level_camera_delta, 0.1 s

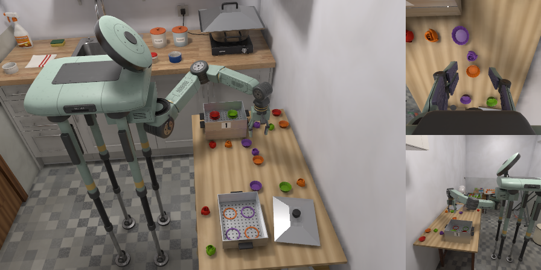R 235 1038 1184, -1 100 0, 100 1 3, 65. Base. Camera 1311, -3 66 75, 100 4 0

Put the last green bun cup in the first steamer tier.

R522508449500501499507
